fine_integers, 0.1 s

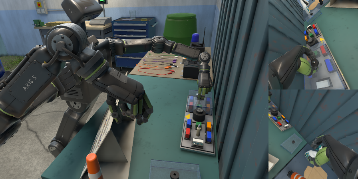R 404 -418 382, 0 0 -100, 96 26 0, 35, tips 15 22 124, 24 72 125, 7 72 125, -10 40 66, -22 39 60. L 592 259 81, -1 1 -100, -15 99 1, 27, tips 15 -26 124, 24 -66 125, 6 -68 125, -10 -43 56, -22 -42 51. Base. Camera 543 -759 660, -30 83 -48, 95 31 -5
40421,-41801,38236,19034,24936,17,3510,1473,2163,12405,2398,7156,12500,650,7189,12487,-1006,4040,6606,-2164,3887,5955,59190,25856,8086,2347,-31260,-154,2661,1467,-2569,12424,2367,-6647,12505,618,-6813,12505,-988,-4318,5552,-2174,-4150,5075,0,0,0

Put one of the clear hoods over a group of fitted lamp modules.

40427,-41791,38242,19027,24930,12,3572,1486,2071,12420,2390,7118,12490,652,7184,12490,-1012,4070,6590,-2139,3884,5962,59238,25893,8771,2342,-31262,-155,3974,1467,-1669,12424,2367,-7647,12505,618,-7713,12505,-988,-4218,5752,-2174,-4050,5175,5,13,1
